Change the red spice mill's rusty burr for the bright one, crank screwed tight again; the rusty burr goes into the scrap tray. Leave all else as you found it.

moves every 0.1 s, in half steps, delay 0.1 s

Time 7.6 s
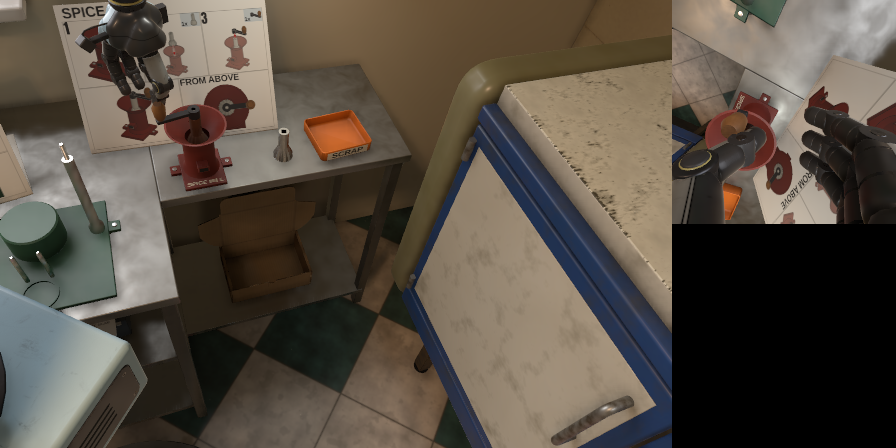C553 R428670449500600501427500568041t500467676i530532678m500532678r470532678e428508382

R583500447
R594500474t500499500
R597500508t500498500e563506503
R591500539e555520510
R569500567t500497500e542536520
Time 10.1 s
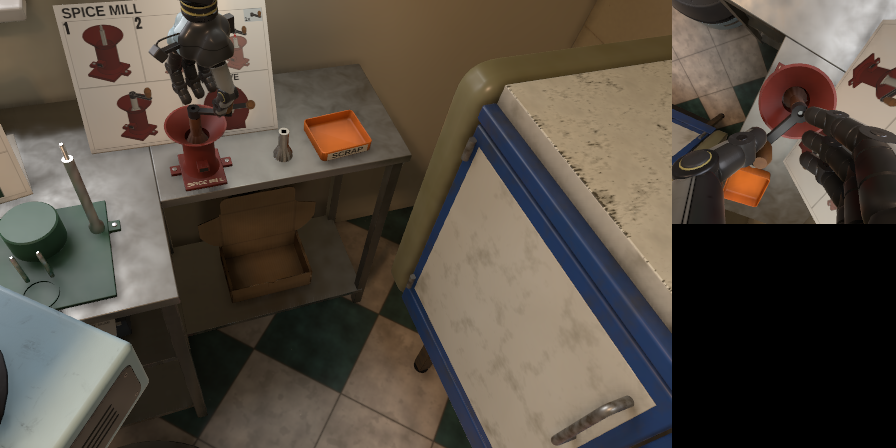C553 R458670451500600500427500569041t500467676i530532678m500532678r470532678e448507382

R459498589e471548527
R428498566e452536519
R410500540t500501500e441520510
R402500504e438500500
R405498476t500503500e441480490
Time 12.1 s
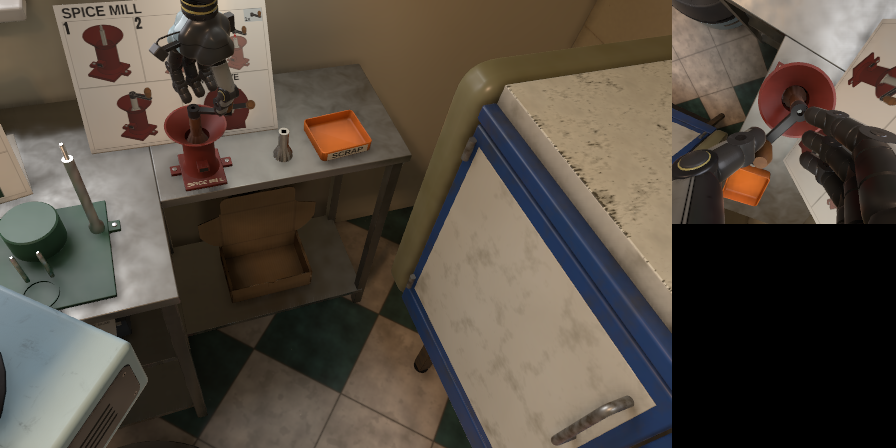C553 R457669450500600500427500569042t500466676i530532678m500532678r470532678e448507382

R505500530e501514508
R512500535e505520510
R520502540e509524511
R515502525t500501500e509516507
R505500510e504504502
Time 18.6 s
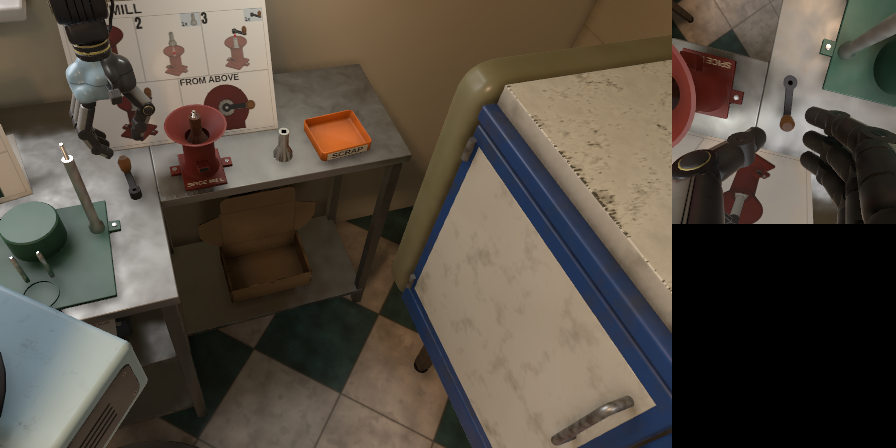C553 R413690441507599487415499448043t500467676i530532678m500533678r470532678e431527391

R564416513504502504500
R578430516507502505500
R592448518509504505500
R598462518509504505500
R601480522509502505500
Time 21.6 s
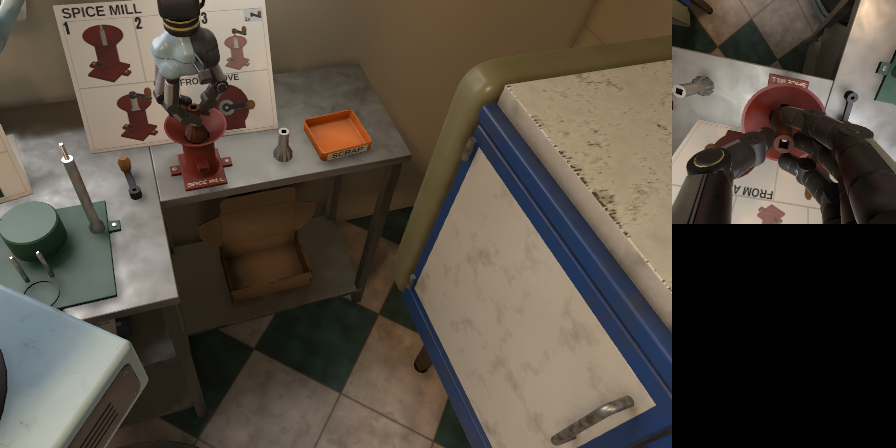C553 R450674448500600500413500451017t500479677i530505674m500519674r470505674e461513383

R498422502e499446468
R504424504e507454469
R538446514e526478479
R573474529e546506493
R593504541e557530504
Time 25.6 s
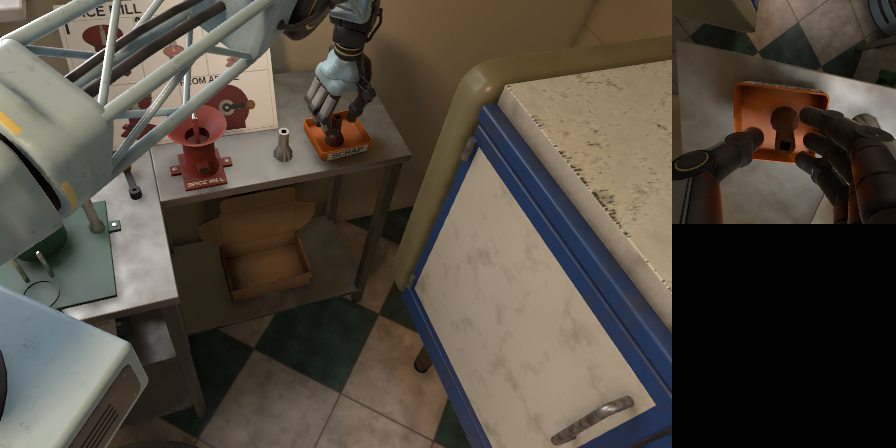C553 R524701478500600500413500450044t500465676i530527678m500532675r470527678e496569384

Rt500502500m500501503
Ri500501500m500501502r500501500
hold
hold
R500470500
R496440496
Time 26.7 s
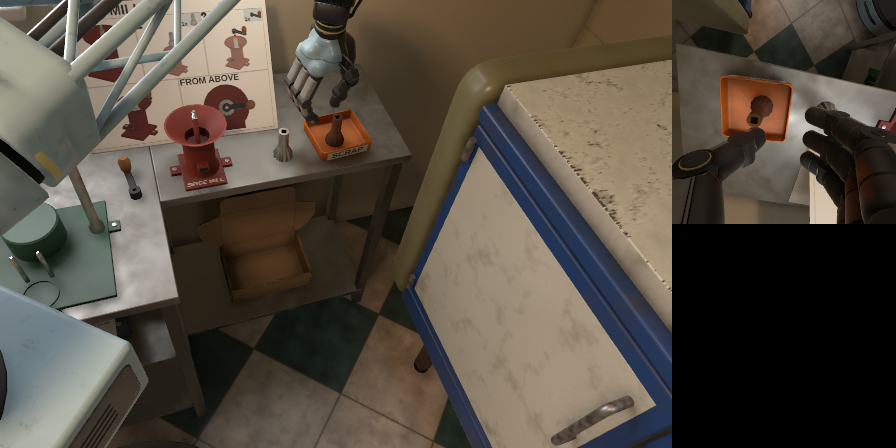C553 R511685471500600501413501450042t500467676i530532678m500533678r470532678e495546383

R417502456
R436518468
R462528480498502500500
R483522490
R496508498
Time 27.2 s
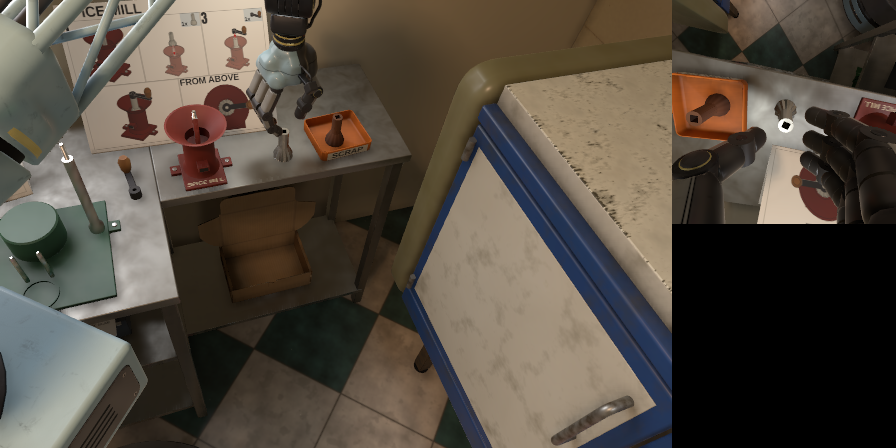C553 R494689463501600500413501451042t500467676i530532678m500533678r470532678e487535383

hold
hold
R502524502
R502548502
R502556500
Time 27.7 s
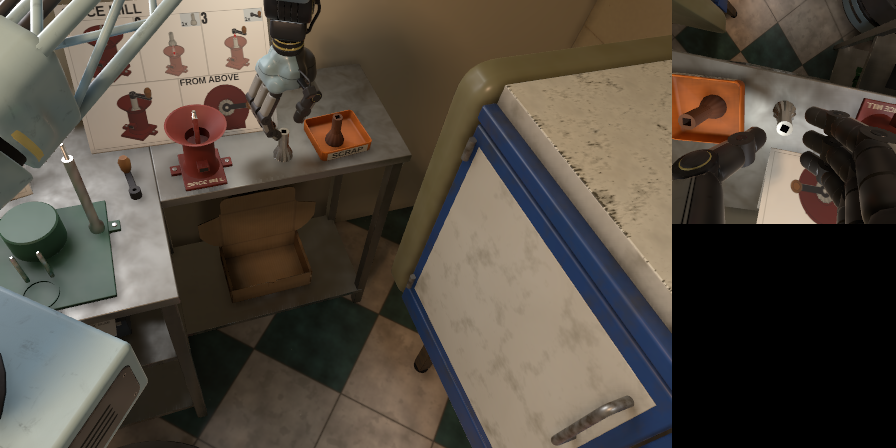C553 R494693463500600500413500451042t500467676i530532678m500533678r470532678e487538384

R502548500
R500528500
R500510500
hold
hold
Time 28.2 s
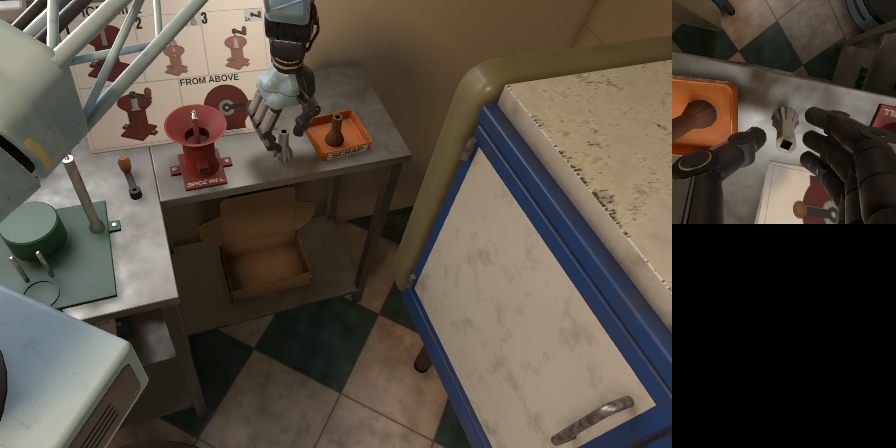C553 R494701463500600500413500451042t500467676i530532678m500533678r470532678e487546386

Rt500512500m500490500r500489500
Rm500484496r500488499
Rm500484495r500488499
Rt500505500m500484494r500487498
Rt500504500m500484494r500488498
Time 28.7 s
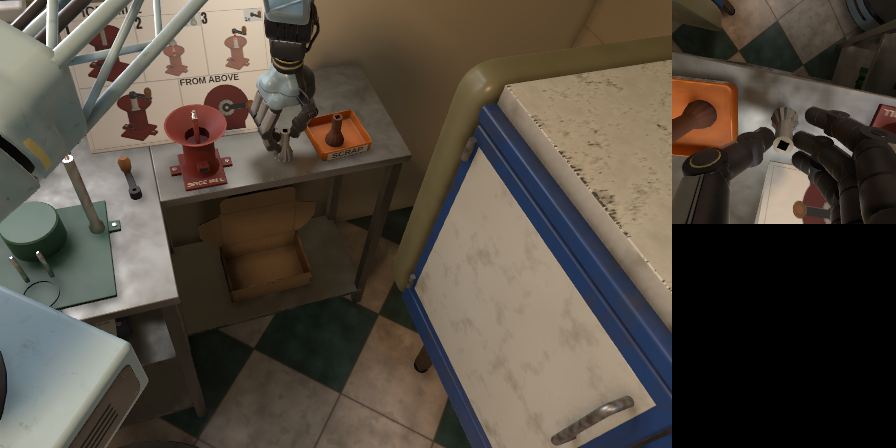C553 R494701463500600500413500451019t500477676i530532678m500520675r470520678e487546386

Rt500506499m500485493r500488497
Rt500509498m500485493r500490497
Rt500513497m500485493
R500500498t500516496
Rt500519494
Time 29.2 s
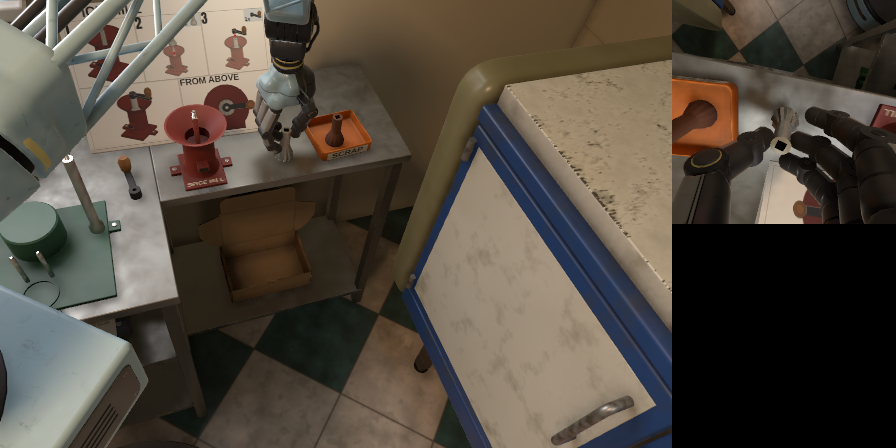C553 R494701463500600500413501451017t500476677i530532678m500517674r470505674e487546386

hold
hold
R500468500
R496434498500498502500
R481410494500496502500e488424485
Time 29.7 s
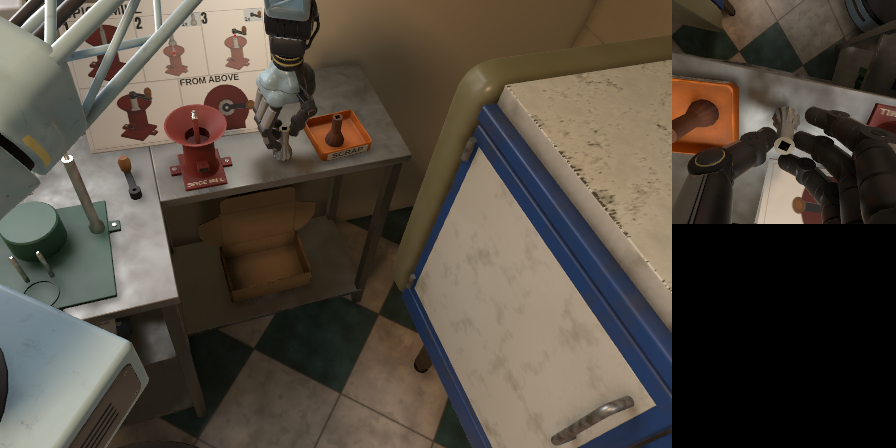C553 R494697463500600500413500451017t500480677i530532678m500520675r470504674e487544386

R462408486498494500500e476416484
R444412484498492500500e472416483
R435418479498490500500
R427428473498488500500
R421434472498488500500
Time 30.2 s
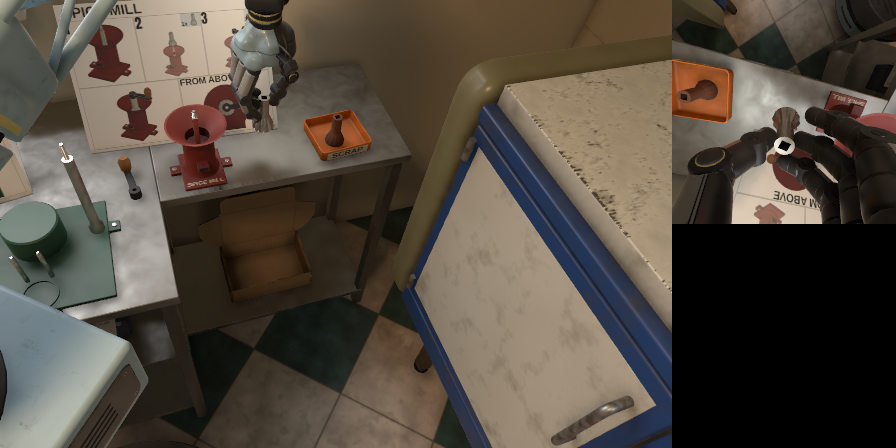C553 R481674459500600500417500444017t500480677i530532678m500520675r470504674e482522381

R416438471498488500500
R414440471500486500500
R414446471500486502500
R414454471498486502500
R433478477498490500500
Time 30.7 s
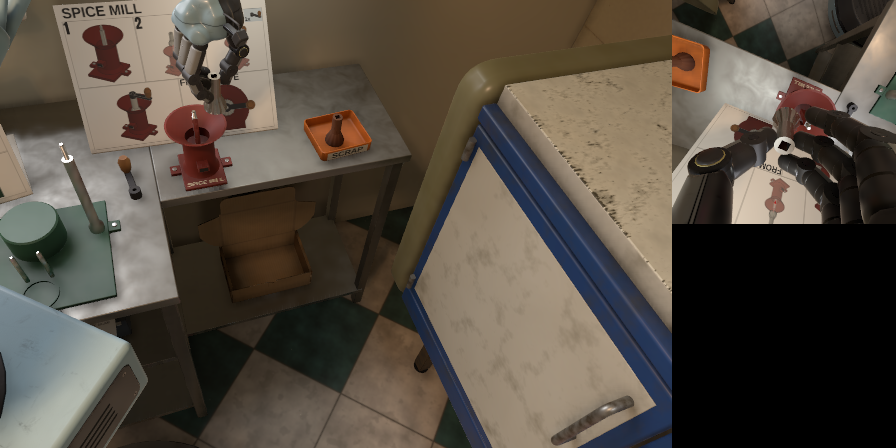C553 R458658451500600501424501434017t500480677i530532678m500520675r470504674e470504375

R454500483498494500500
R477508492498496500500
R494502499
hold
hold
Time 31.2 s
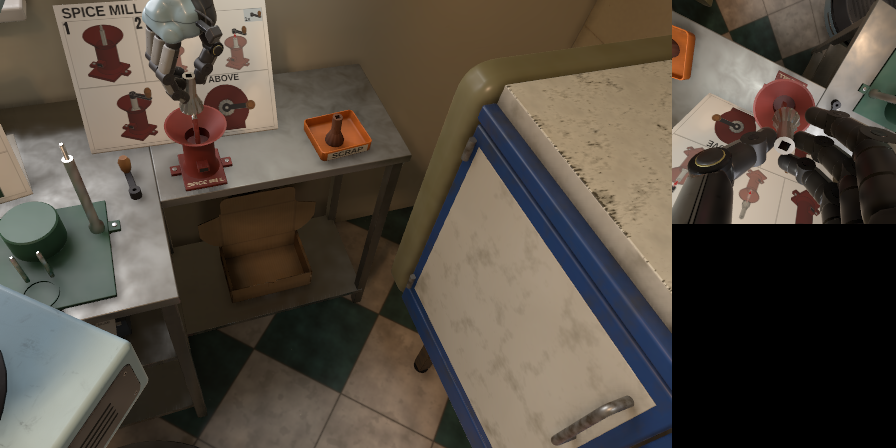C553 R450658448500600500428500431017t500480677i530532678m500520675r470504674e465501375

R502510504500498502500
R505522506500496502500
R504528504
R500528502
R498532498
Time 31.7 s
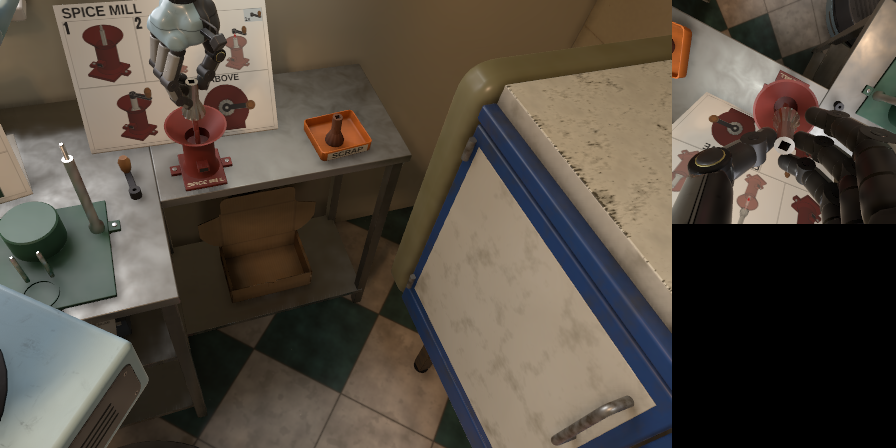C553 R451663449499600500429499430017t500480677i530532678m500520675r470504674e466504376

R500540498
R500548498
R500550498
R500552496
R500548498
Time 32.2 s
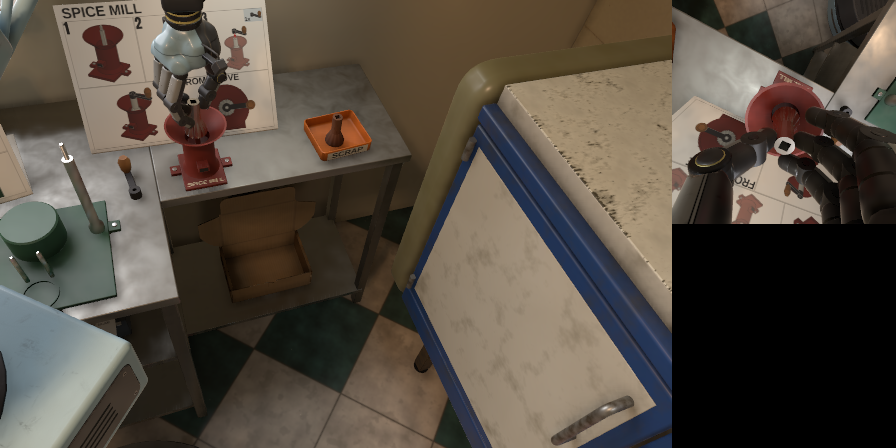C553 R450675448499600500429499430017t500480677i530532678m500520675r470504674e466512381

R500540498
R500528498
R500514500
hold
Rt500496500
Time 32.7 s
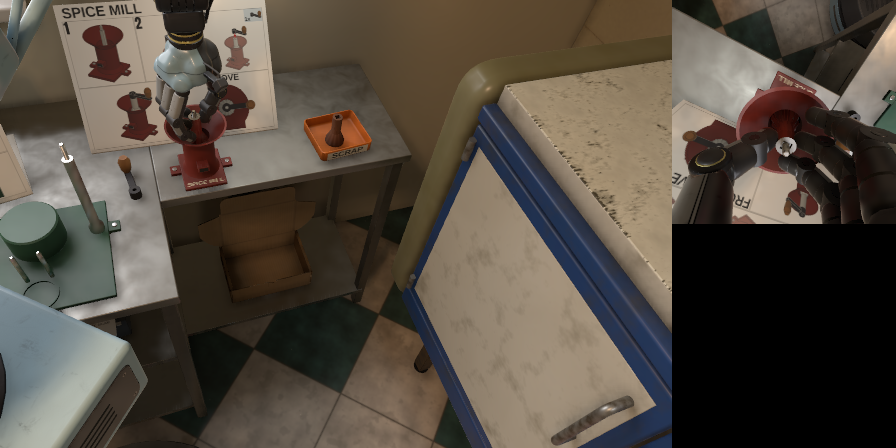C553 R450683448499600500429500430016t500481676i530532678m500521675r470504674e465519384

Rt500495499
Rt500486499m500507500r500514504
Rt500486498m500510500r500511503
Rt500485498r500511502
R502500500500500498500t500494500m500512501r500511501
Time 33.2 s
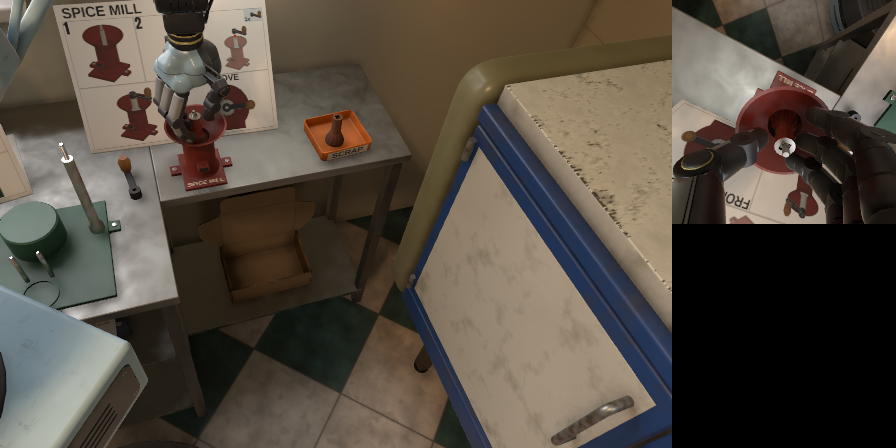C553 R450683448499600500429500430034t500468675i530532678m500525674r470514677e465519385

Rt500500501m500508502r500511501
Rt500504501m500504503r500512501
Rr500511501
hold
Rm500499501
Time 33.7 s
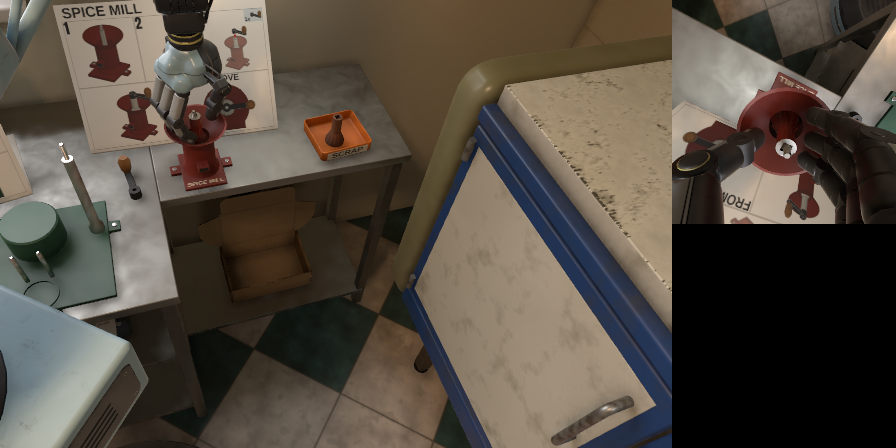C553 R450683448500600500429500430044t500466676i530532678m500534677r470530678e465519385

hold
hold
R500470500
R496440498
R477432494498504500500e478448478
R453446489496510498500e454458487
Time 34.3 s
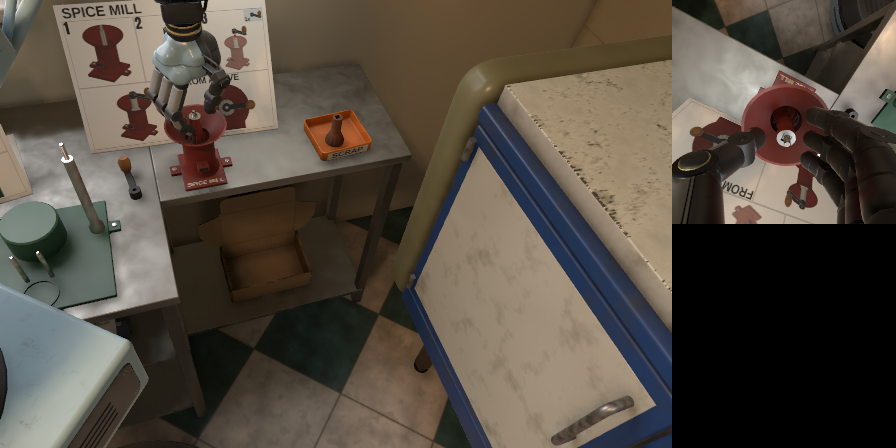C553 R450677448500600500429500430043t500467676i530532678m500533678r470532678e465514382

R425476490493514495500e434480501
R408506484493516493500
R404526482493518493500
R408534482491518495500
R414546483492516497500
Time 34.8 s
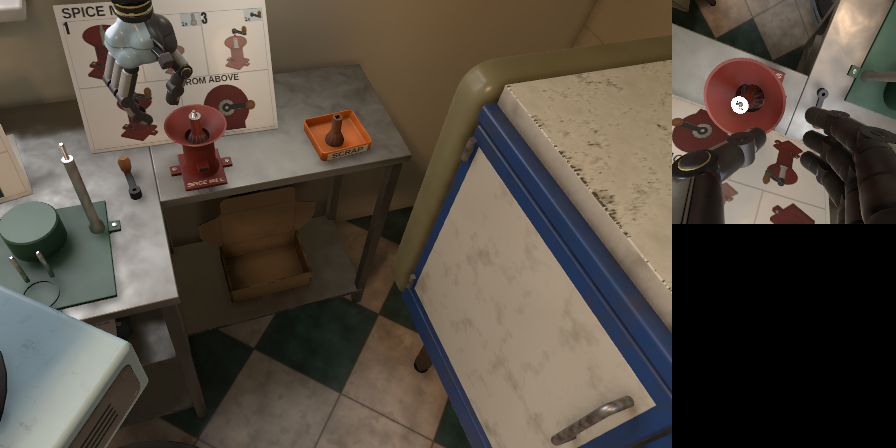C553 R430673445504600495420500440043t500467676i530532678m500533678r470532678e447510383

R426560488494514497500
R442576488496512496500
R459582492498508498500
R477574496
R494558499
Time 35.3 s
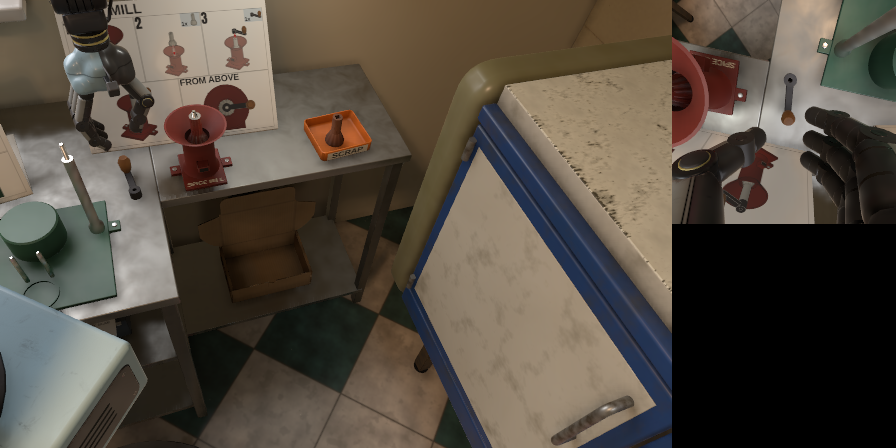C553 R412690441506599489413499450043t500467676i530532678m500533678r470533678e431525390

R500530498502500500500
R500508498
hold
hold
R502524498
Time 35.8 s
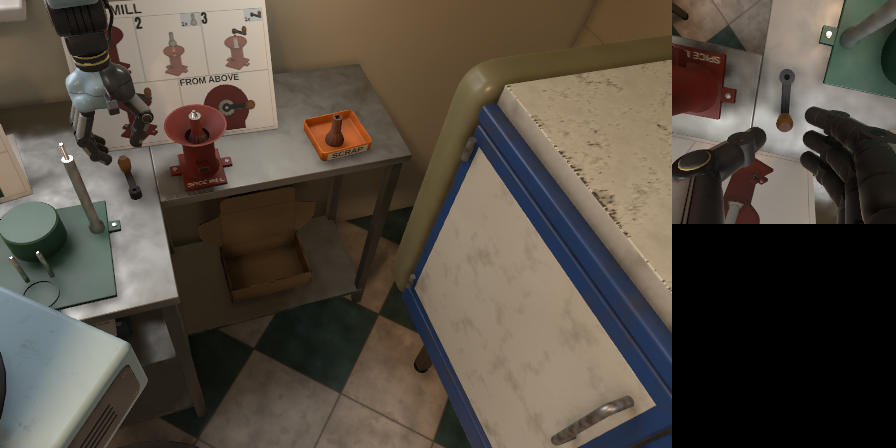C553 R410698441506599489413500451043t500467676i530532678m500533678r470533678e429531392

R503548494
R505556493
R504546496
R502528496
hold
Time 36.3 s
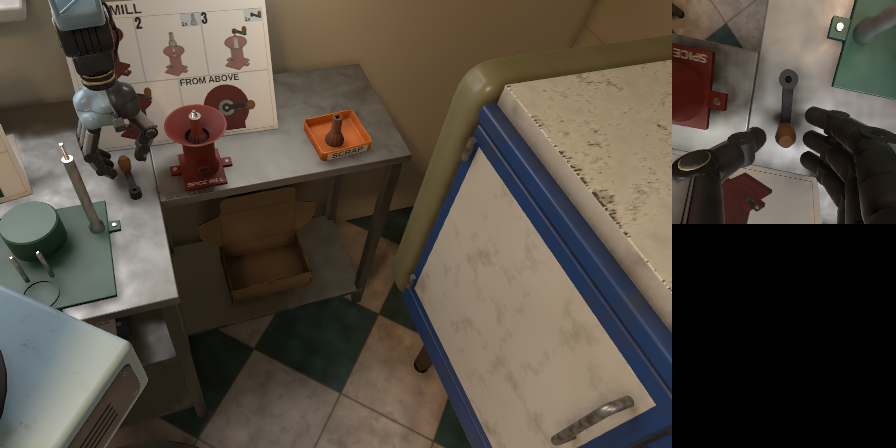C553 R411709440506599489413500451043t500467676i530532678m500533678r470532678e429540395

hold
R502498500
hold
hold
Rt500512500i500491501m500493502r500493502
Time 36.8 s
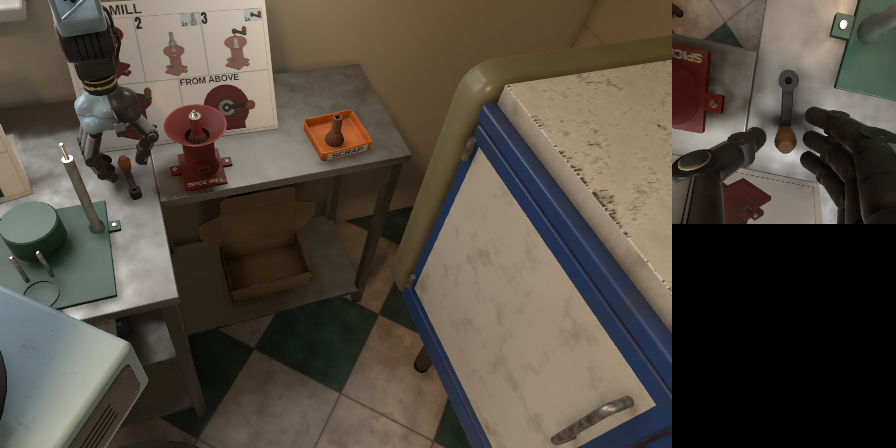C553 R411710440506599489413500451043t500467676i530532678m500533678r470532678e429541395

Ri500488499m500484495r500488499
Ri500487498m500483495r500487498
Rt500505500i500487497m500484495r500486497
Rt500505500i500488497m500484493r500488497
Rt500508500i500488498r500488498
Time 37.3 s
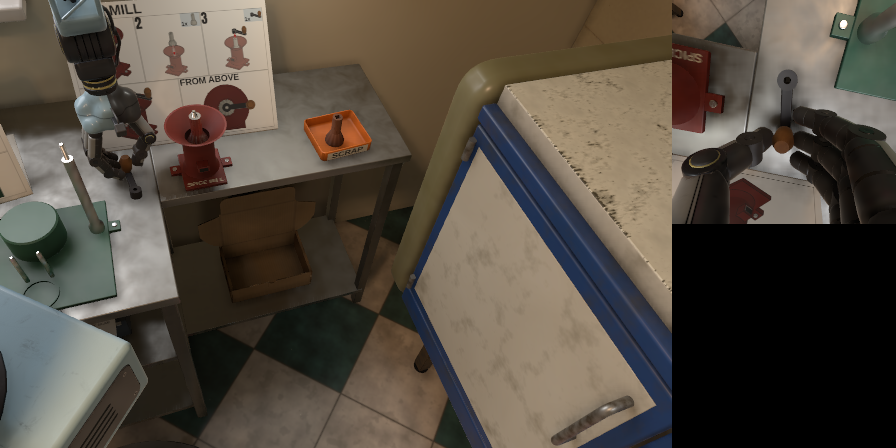C553 R411710440506599489413500451020t500475676i530516677m500519676r470517677e429541395

Rt500513499i500490498m500486494r500489498
Rt500517496
Rt500521493i500496499
Rt500522490r500498499
hold
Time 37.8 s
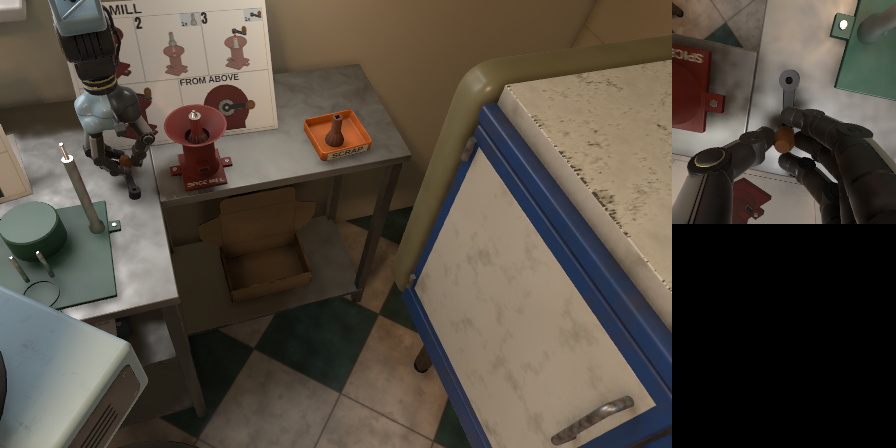C553 R411710440506599489413500451019t500479677i530504674m500521676r470504674e429540395

hold
R500466500e497470492
R502430502e502440484
R509404505500504500500e514424478
R521396512500510500500e526420475
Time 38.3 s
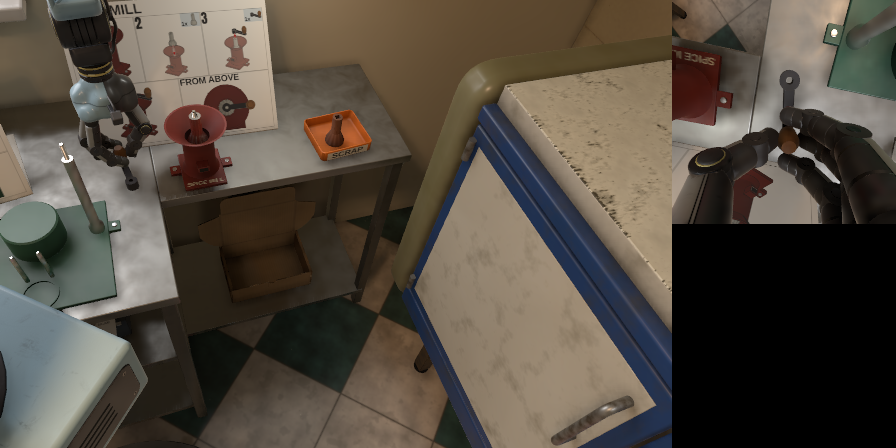C553 R412700440506599490413500451018t500483675i530504674m500525677r470504674e428534393

R537398522500518502500e537424474
R549406529502524502500
R564420538504530502500
R573430545504534502500
R581442548504538502500
